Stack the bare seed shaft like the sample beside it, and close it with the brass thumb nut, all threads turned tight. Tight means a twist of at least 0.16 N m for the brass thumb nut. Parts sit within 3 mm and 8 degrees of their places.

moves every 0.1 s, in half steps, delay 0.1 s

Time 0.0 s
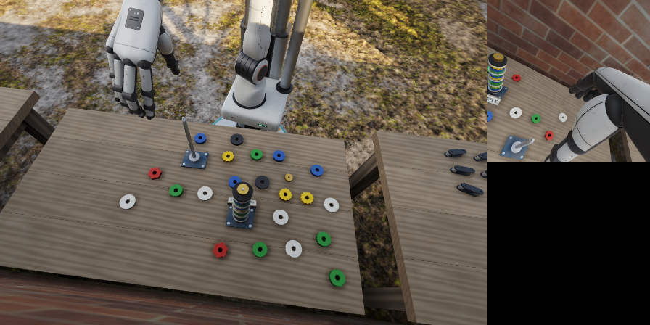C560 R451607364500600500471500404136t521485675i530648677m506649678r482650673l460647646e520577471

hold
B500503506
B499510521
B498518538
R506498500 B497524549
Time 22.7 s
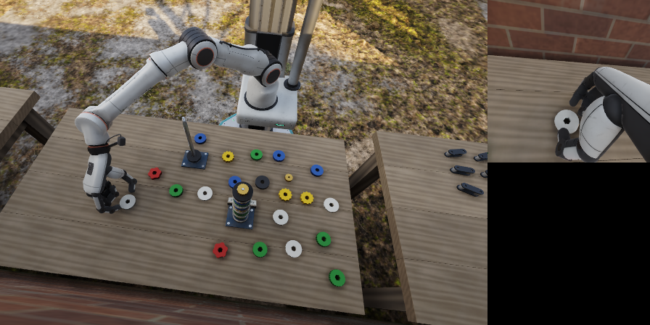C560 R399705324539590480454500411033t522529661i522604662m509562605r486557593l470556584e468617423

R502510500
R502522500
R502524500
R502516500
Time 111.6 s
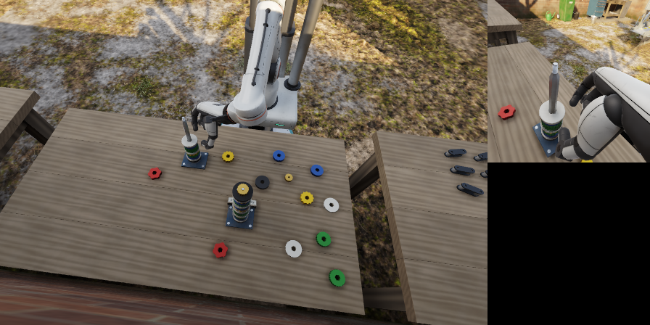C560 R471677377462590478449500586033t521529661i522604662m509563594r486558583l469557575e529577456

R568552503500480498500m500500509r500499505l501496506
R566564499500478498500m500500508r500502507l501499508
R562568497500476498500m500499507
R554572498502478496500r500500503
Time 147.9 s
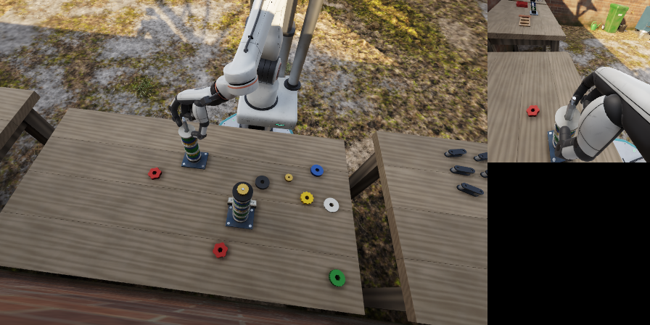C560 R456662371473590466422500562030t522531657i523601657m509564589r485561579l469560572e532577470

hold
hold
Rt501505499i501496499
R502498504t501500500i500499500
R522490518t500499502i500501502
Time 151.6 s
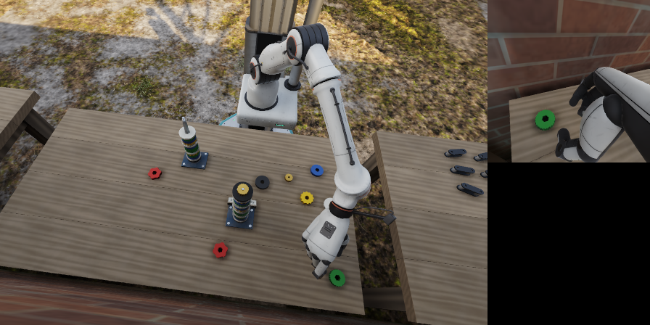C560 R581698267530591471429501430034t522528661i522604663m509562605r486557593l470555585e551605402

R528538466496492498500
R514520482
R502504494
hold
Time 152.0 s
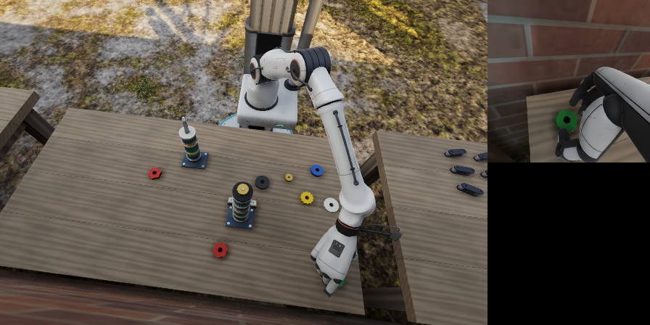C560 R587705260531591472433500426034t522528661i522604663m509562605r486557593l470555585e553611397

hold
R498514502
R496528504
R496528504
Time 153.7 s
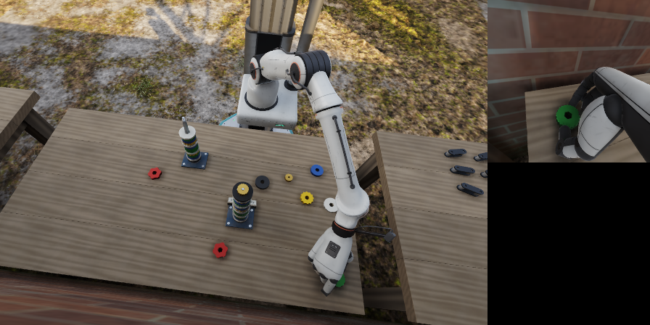C560 R587711260531590471433500426027t522533659i523600661m509562597r486557586l470557578e554612396

R498488502t502508497i501493497m500500496r500501496l500501497
R494474508m500500496r500501496l500501497
R486452520m500501496l500501497
R474432536500498500500r499502498
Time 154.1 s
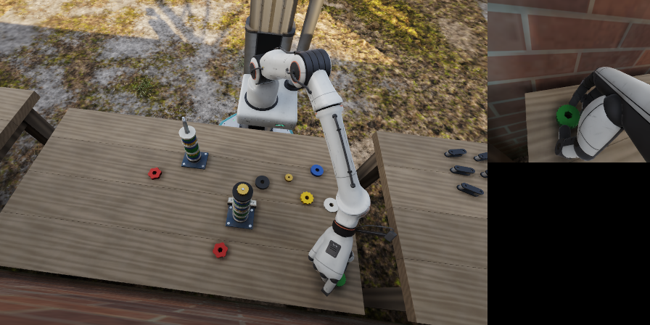C560 R585705262531590471433500426027t523533658i523600660m509563591r486558581l469559574e552608399

R464426552
R457426562502498500500
R453430566m500501499r500502499l500501499
R449432568
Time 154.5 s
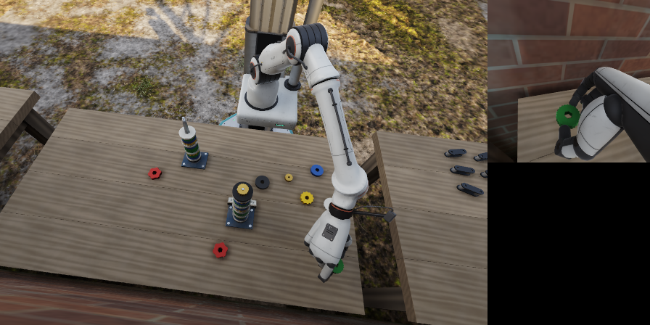C560 R578691272532590471433499425027t523533658i523600660m509563590r486560580l469559573e546594413

R449434568502498500500
R449434570
R447436570
R445436570
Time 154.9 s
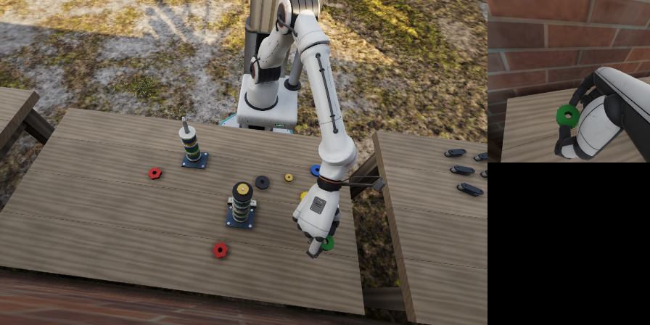C560 R566675289532590471434499425028t523533658i523600660m509564589r486561579l469560572e539583430

R445440568502498500500
R443442569
R441440569
R439440569
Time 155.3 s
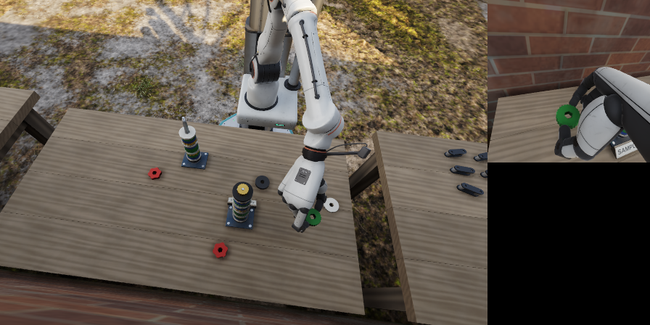C560 R555664302533590471434499425028t523533658i523600660m509564589r486561579l469560572e533578449

R437442567
R437446565
R435448563
R431448561
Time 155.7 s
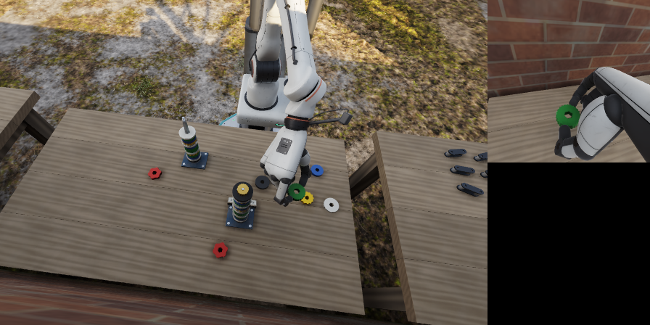C560 R539650318533590471434499425028t523533658i523600660m509564589r486561579l469560572e530576467

R425450559
R418454557502500502500
R416462551502502502500
R412468549
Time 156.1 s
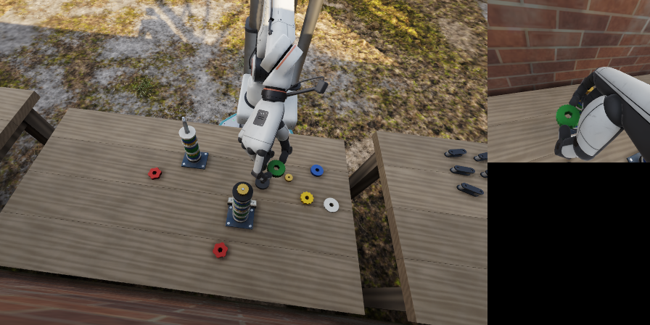C560 R524641329532590471434499425028t523533658i523600660m509564589r486561579l469560572e532578480

R408474547
R406480547502502500500
R406486549
R408488551
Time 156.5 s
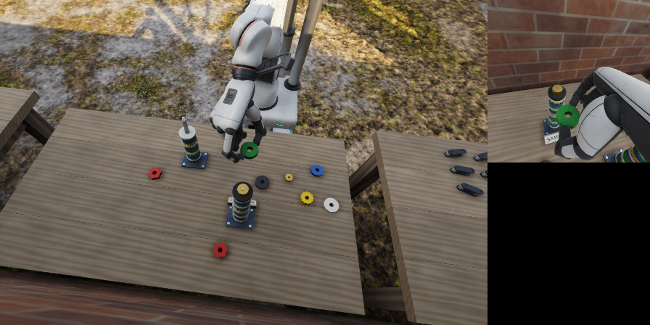C560 R504636340533590471433500426028t523533658i523600660m509564589r486561579l469560572e538579484

R408492553
R408494555
R412496557502500502500
R411496559
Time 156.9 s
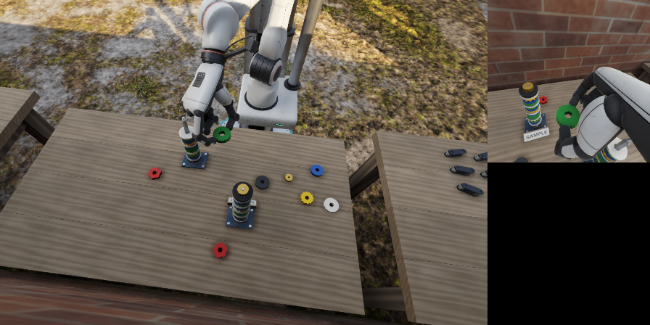C560 R482634354533590471433500426028t523533658i523600660m509564589r486561579l469560572e544579481

R411498561
R414504557
R418510557502498502500
R430516549
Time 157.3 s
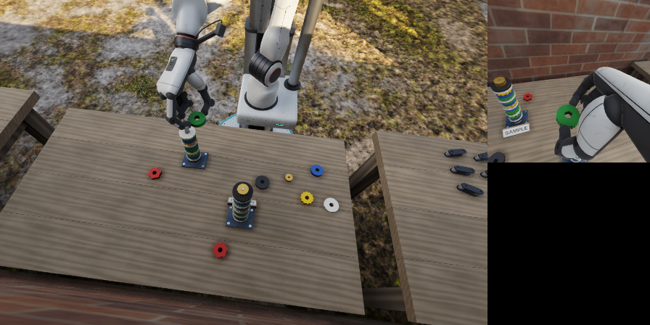C560 R466635365532590471433500425028t523533658i523600660m509564589r486561579l469560572e545578474

R452524534
R472522520
R490512508
hold
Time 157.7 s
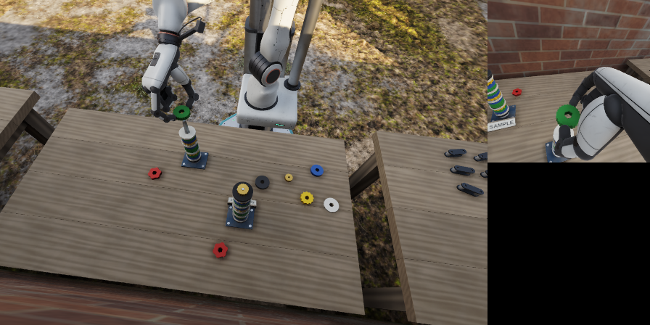C560 R456639372532590472434500425028t523533658i523600660m509564589r486561579l469560572e543578471

hold
Rt499507498
hold
hold
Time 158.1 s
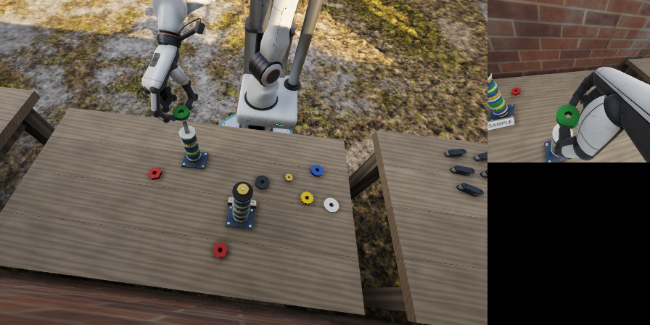C560 R456639372532591472434500425028t523533658i523600660m509564589r486561579l469560572e543578471

R502498498
hold
R502500500
hold
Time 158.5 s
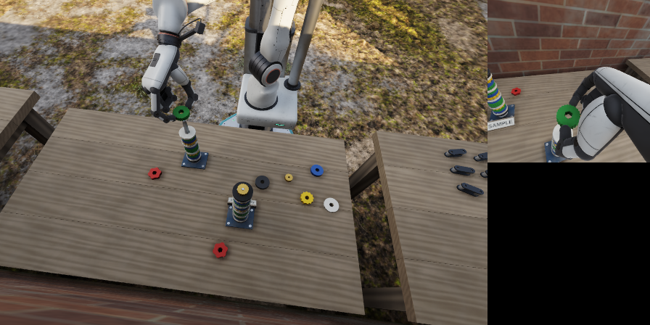C560 R457639372532591472434500425028t522533657i523600660m509564589r486561579l469560572e543578471

hold
R500510502500512500500
R502520502500520500500
R504524502498514500500
R500526502500506500500
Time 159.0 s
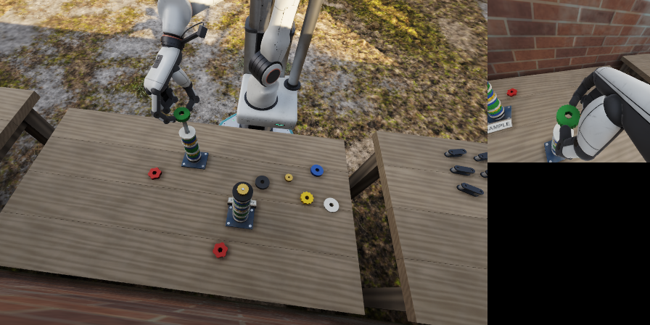C560 R457642372529590469428500431028t522533657i523600660m509564589r486561579l469560572e546578474

R498528500
R500528500t501507498
R500526500
R502524500
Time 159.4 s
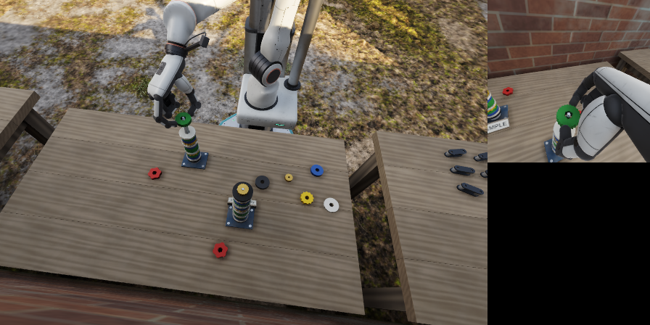C560 R457648372529590469427500432028t522533657i523600660m509564589r486561579l469560572e545578473

R500514500
hold
hold
R500534500
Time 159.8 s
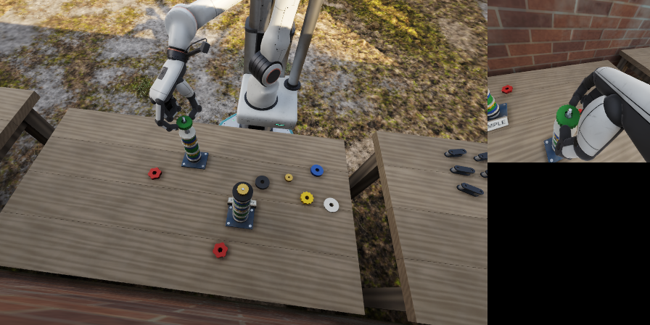C560 R457651372529590469427500432028t522533657i523600660m509564589r486561579l469560572e545578473

R500564500
R500556500t501508497i501493497
R500528502
R500510502
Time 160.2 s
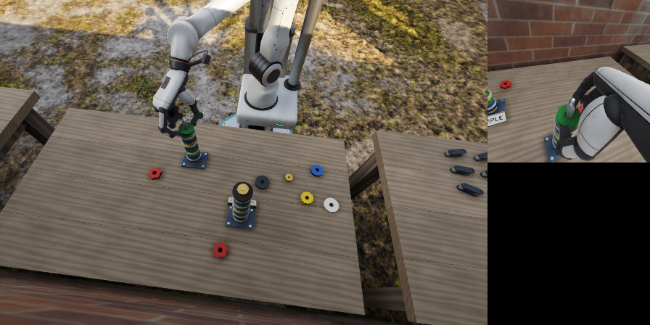C560 R457661372529590469427501432028t522533657i523600659m509564589r486561579l469560572e543578472

hold
R500500500
hold
Rt501506499i501495499
Rt500502500i500498500
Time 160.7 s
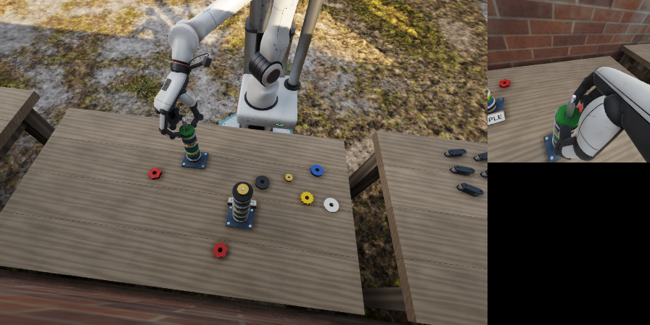C560 R457662372529591469427500432028t523533656i523600659m509564589r486561579l469560572e543578472

R496496504t500499501i500500501
R488480514t499499503i499501503
R480462522t497500502i499501503
R490436514t498499503m500500501r500500501l500500501
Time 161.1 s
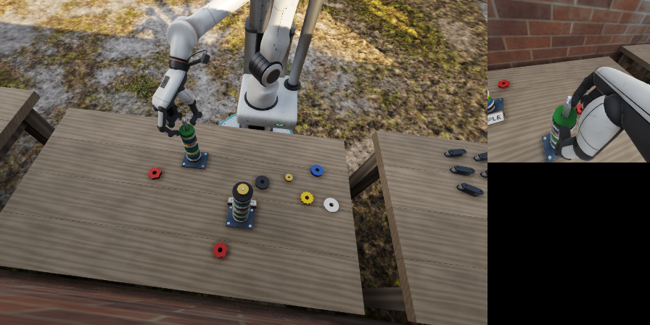C560 R454656375529590469426500432030t521532659i522602662m509564589r486561579l469560572e544578472

R506414498500498500500t498498502i500502500m500499507r500500504l500499502
R522406482t500497502i500502500m500499508r500499506l501497507
R534408470m500500508r500497510l502496509
R546412460t502498500m500500508l501498505
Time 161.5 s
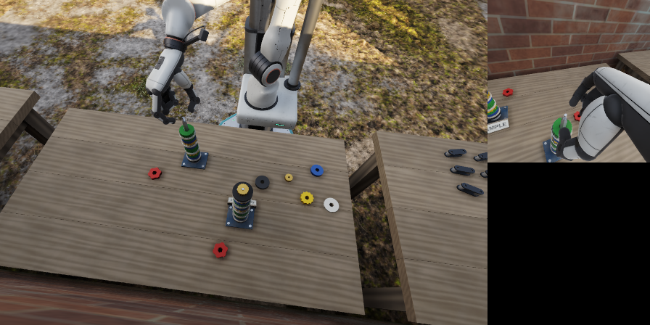C560 R458638371529591469427500432033t521529661i522604662m509563597r486560586l469557578e547579475

R556420454t501499500m500499507r499500504l500500502
R564440449m500498506r500500503l500500502
R572458443l501499504
R581482441
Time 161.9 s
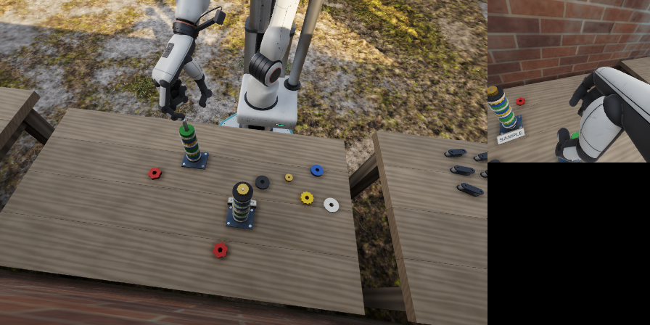C560 R472624360529591469427500432033t522528661i522604662m509562605r486558592l469556582e546579480

R586506447m500500501r500499502
R588526455498500498500
R588538463498502498500l500500501
R588546473
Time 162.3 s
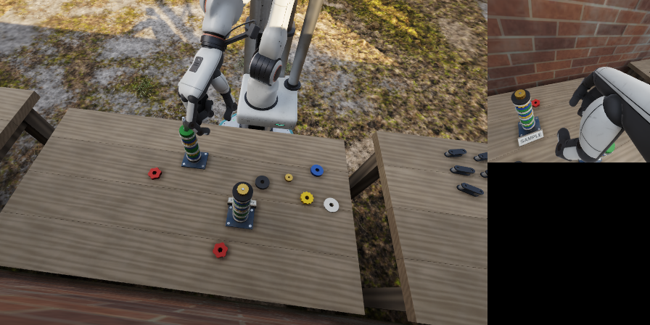C560 R494630348528591469426500433033t522528661i522604662m509562605r486557594l470555584e542580487

R592548479
R594546487
R594546495
R592546503
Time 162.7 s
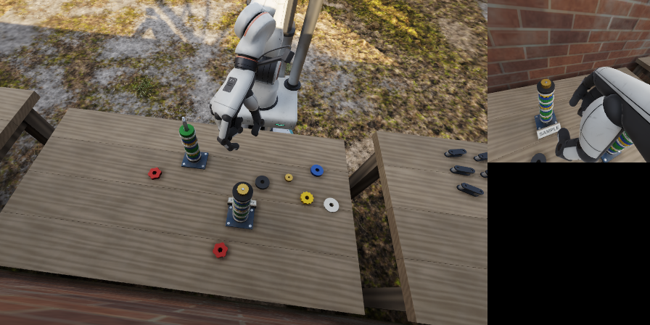C560 R512639346528591469426500433033t522528661i522604662m509562605r486557594l469555585e536582493

R592546507
R592546509
R590550511
R588554515
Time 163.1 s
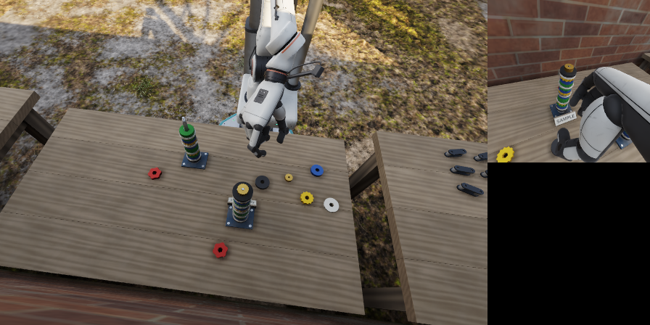C560 R533650348528591468426499433033t522528661i522604662m509562605r486557594l469555585e527583497

R586556517
R582560519
R578564519
R578568519
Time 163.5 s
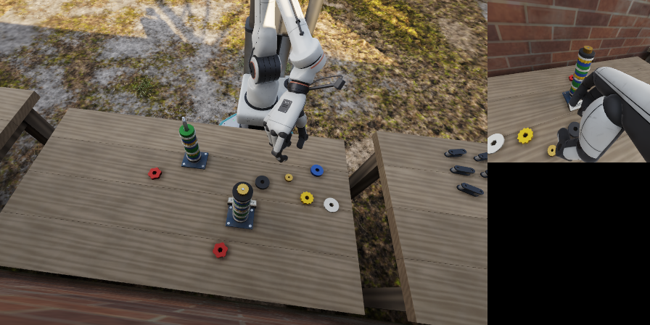C560 R554665352528590468426499433033t522528661i522604662m509562605r486557594l469555585e519582492

R574568517
R572572519
R570576519502500498500
R566576519
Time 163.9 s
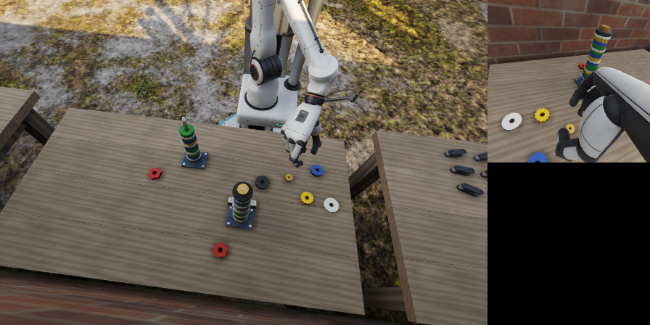C560 R570681356528591468426499433033t522528661i522604662m509562605r486557594l469555585e519578480

R564578519
R560580519
R554580518
R538568512500502498500
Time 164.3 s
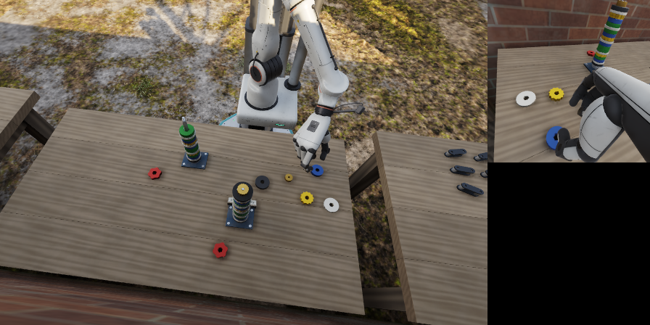C560 R582697360528591468426499433033t522528661i522604662m509562605r486557594l469555585e529576464

R522554508
R510530504502500498500
hold
R498498500
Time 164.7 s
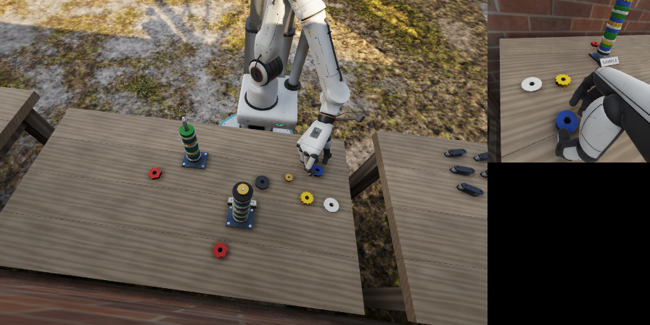C560 R586704361528591468425500433033t522528661i522604662m509562605r486557594l469555585e535577459

hold
R498502500
R496516500
R496530500
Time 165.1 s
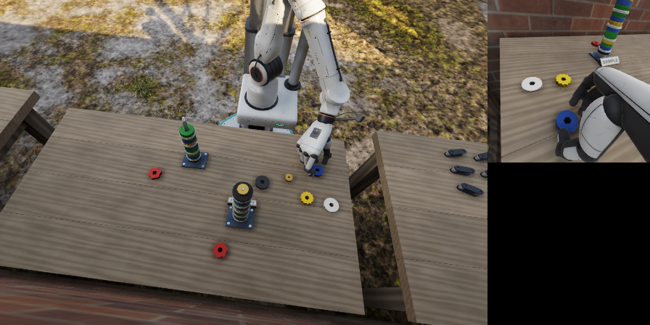C560 R586707361528591468426500433033t522528661i522604662m509562605r486557594l469555585e536577458

R498528500
R498516502
R498506502
hold
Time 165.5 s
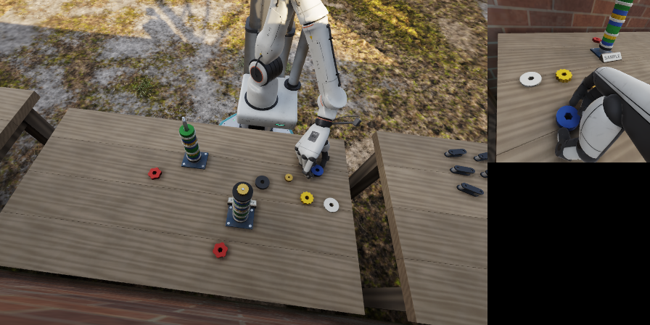C560 R586710361529590469426500433032t523529661i522604662m509562605r486557594l469555585e539577455

hold
Rt500502496i501498495
Rt499502500i500498500
Rt500506499i501495499m500500496r500500497l501501497
Rt501509498i501492499m500499495r500500496l501501496
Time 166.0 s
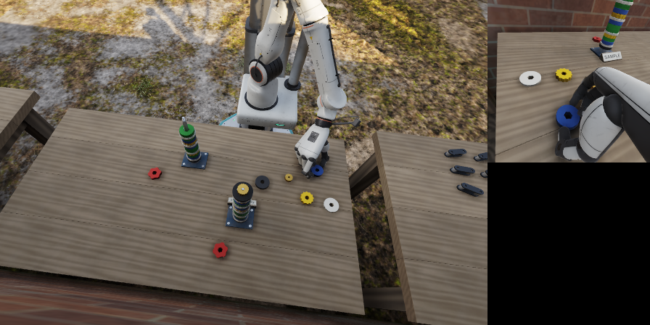C560 R586710361528591469426500433029t522531660i523602661m509562605r486557593l470555584e539577455

Rt501510496i501491496r500500496
Rt501508497m500500495r500500496l501501496
R500496500m500500495r500500496
R498492500r500500496l501501497
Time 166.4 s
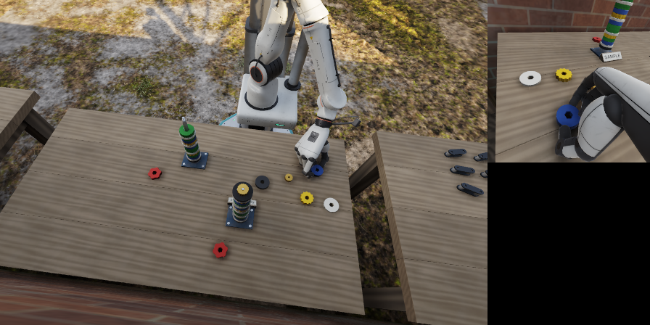C560 R586710361528591468426500433026t523533658i523600660m509561598r486557588l470557579e539577455

R496484500t500508497m500500496r500501496l500501497
R490460500500498500500i501493497m500500496r500501496l500501497
R480436496
R464418494500496500500m500501496r499501496l500501497
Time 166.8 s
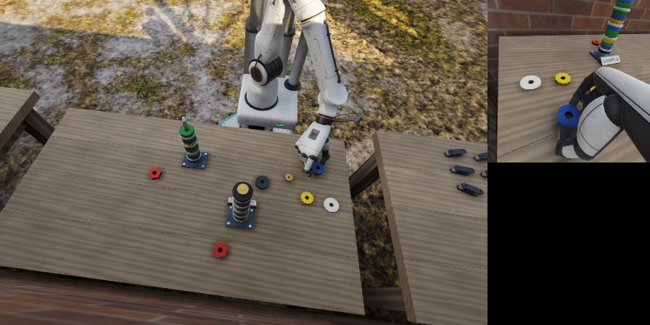C560 R584702360529591469426500433026t522533657i523600659m509561593r486558583l470558575e532576461

R450412490500494500500
R440410489500492500500
R434416487500492500500t501507498m500502498r500502498l500501499
R430422485500494500500
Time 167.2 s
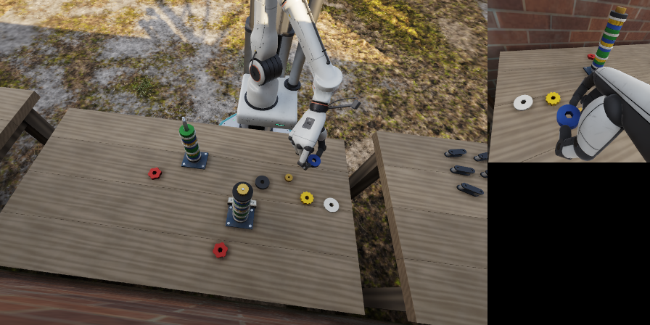C560 R571683358531590471430501428027t522533657i523600659m509563590r486559580l469559573e519578479

R424426483500496500500
R420434481498498502500
R416438479498498502500
R410444479
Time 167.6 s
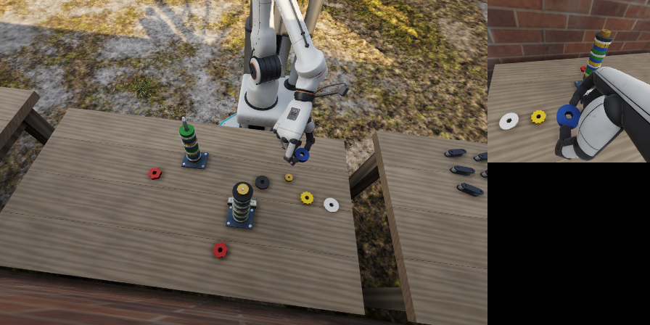C560 R554668354532590471432501426027t523533657i523600659m509564589r486560580l469560573e520582494

R406448477
R406454479
R404454481
R406456487
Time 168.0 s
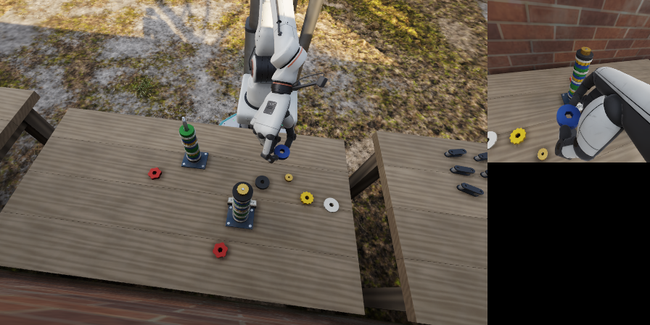C560 R533657349533590471433501426027t523533657i523600659m509564589r486560580l469560573e530583497

R402456489
R404456493
R402454499
R402452505
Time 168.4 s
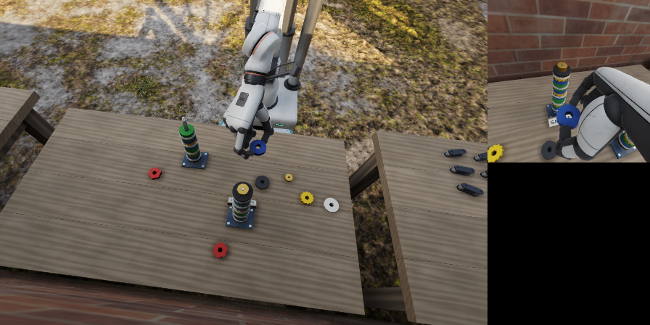C560 R512647348532590471432501426027t523533657i523600659m509564589r486560580l469560573e539582493

R404450511500500502500
R406454517500498502500
R406456523500496502500
R404462531500494502500
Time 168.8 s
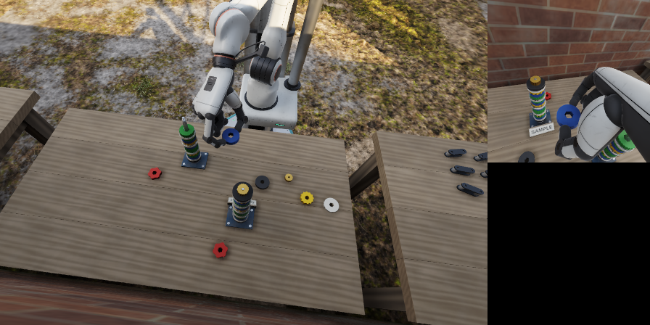C560 R488635352533590472434500425027t523533657i523600659m509564589r486560580l469560573e544580485

R406470539500492502500
R406484547500488502500
R408494551500486502500
R412508555502486502500
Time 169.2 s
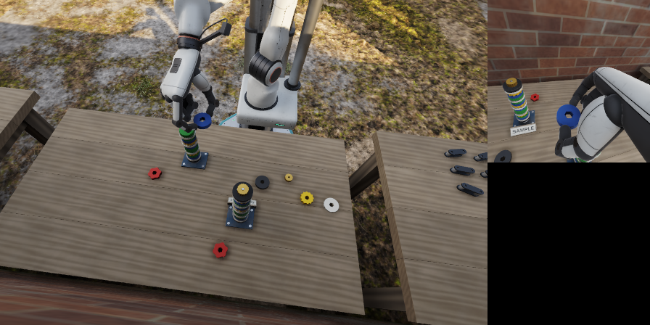C560 R467632363535590474441499419027t523533657i523600659m509564589r486560580l469560573e543578475

R420520555502486502500
R444532540502488500500
R466538526502492500500
R484528514
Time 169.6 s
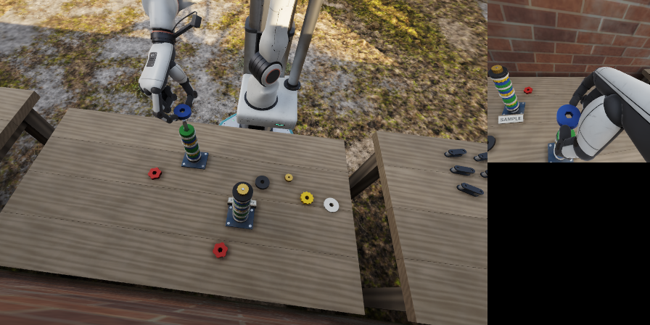C560 R457638371536590477448500415027t523533657i523600659m509564589r486560580l469560573e537577467

hold
R502500500
hold
R502500500
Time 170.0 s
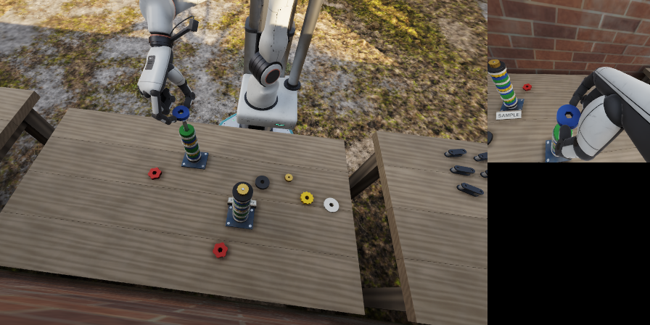C560 R456639372536591478448500415027t523533657i523600659m509564589r486560580l469560573e537577467

R504510500500498500500
R504520500500496500500
R502528500
R502528500
